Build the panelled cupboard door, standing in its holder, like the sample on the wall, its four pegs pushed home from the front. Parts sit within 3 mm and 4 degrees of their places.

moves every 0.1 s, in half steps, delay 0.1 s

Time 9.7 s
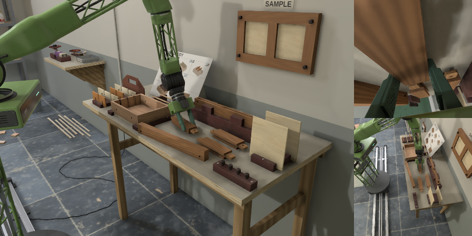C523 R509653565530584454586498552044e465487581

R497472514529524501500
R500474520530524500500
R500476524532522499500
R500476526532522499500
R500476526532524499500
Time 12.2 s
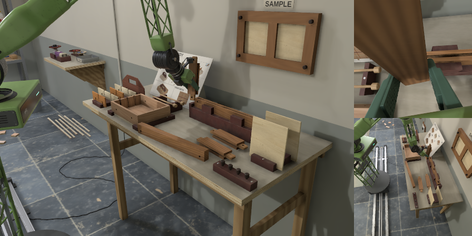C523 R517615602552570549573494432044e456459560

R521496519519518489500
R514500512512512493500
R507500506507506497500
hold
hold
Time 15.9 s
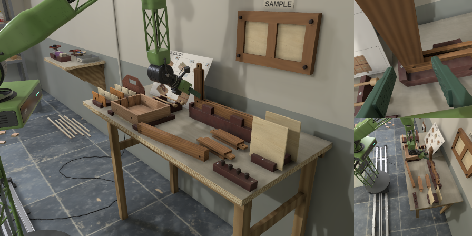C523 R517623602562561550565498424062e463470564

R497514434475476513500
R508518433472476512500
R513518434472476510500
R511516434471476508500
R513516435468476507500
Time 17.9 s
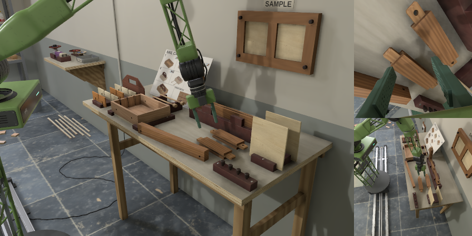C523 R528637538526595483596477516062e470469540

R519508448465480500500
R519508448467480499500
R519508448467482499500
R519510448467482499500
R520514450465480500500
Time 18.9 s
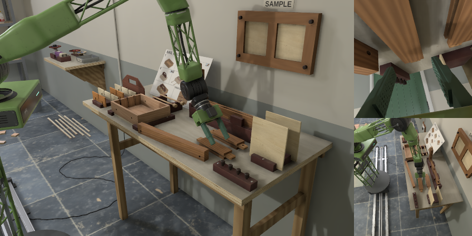C523 R538643513540573444582498557062e479486541

hold
hold
hold
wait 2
R501506497
R505514496
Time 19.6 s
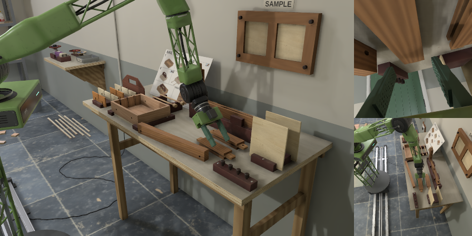C523 R538644512541571443581500558062e480488541

R508524492
R509532490
R508534488
R506530489
R505520491
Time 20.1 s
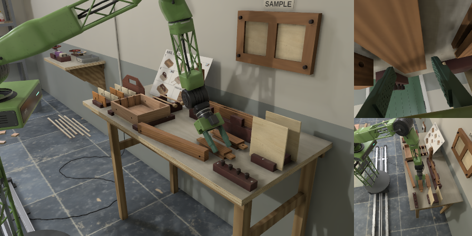C523 R540651510541571443581500558062e483494540

R504514494
hold
R500502500
R500500500498500501460
R500500500498500501460
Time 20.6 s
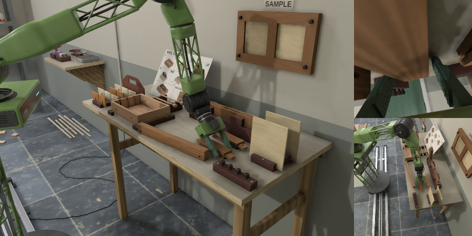C523 R541654508541571443581500558062e485497539

R501500502500500500460
R500500500500500500460
R500500500500500500460
R500500500500500500490
R500500500500500500490
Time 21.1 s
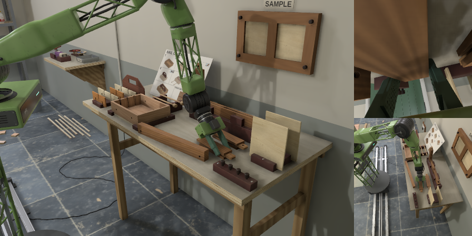C523 R541654509541571442581500558044e485498539

R500500500500500500490
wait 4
R500492500502500499500
R500484500504502498500
R498474505512508497500
R498468510518516497500
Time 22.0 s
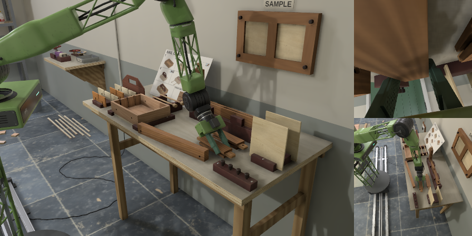C523 R541652509541571443582498557044e484496539

R497466519525520498500
R497468528529522496500
R498472536533522495500
R500472539533522495500
R500474541533522495500
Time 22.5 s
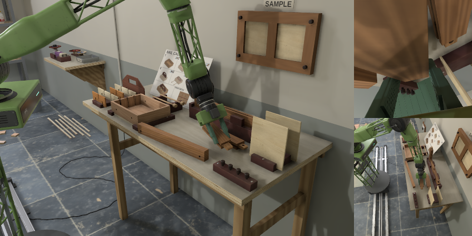C523 R540644515535583455591482538044e479484537

R501476543533522495500
R501476543533522495500
R501474543533522495500
R499476544533522495500
R501476543533522496500
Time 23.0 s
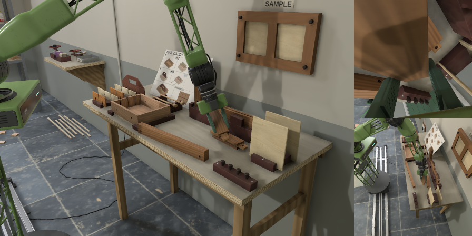C523 R541637527532591474595470511044e474474535

R501476543535520496500
R502474545534520494500
R502476545533522495500
R502474545533522496500
R502474545533522496500
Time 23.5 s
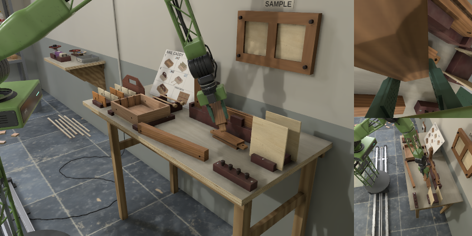C523 R541630539533594496592466482044e470467533

R502474545533520496500
R502474545533520496500
R504472544533520496500
R505472546533522495500
R505472546533522495500
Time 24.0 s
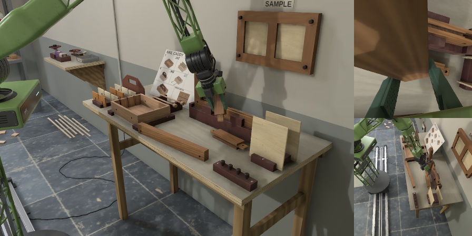C523 R542623551538591517585473455044e467462532

R505472546534520494500
R507472547535520496500
R510472548533520496500
R511474550533520495500
R515482544533520495500
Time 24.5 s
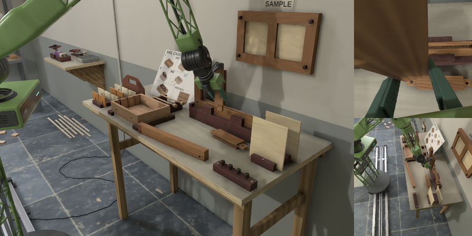C523 R544616564547581535573487433044e465460533

R519490540531518495500
R518498527523514497500
R512502517514510496500
hold
R503502501502502499500
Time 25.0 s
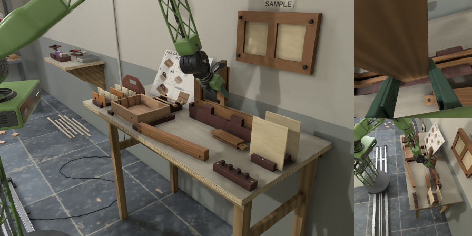C523 R548614572555571544563500422044e467463535

hold
hold
R504502505
R508502509
R514506513
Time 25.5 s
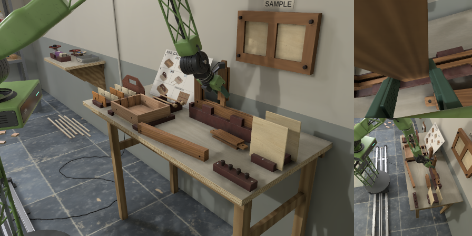C523 R549615572556571544562500422044e467464536

R516508513
R513514510
R507520506
R503524501
R500528500
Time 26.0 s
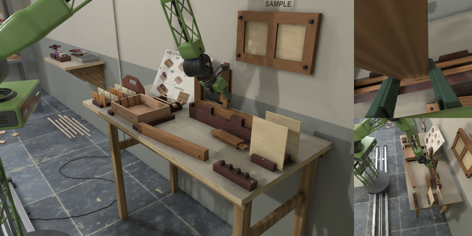C523 R552618575555571544562500422044e469468538

R500530500
R500528500
R500520500
R500510500
R500504500
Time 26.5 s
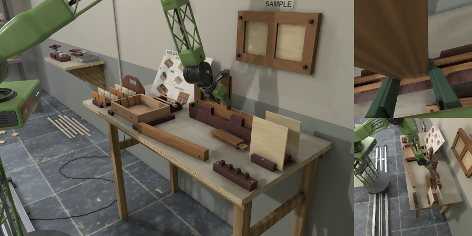C523 R552625575556571544562500422044e473473538

hold
hold
R500504500500500500518
hold
hold
hold
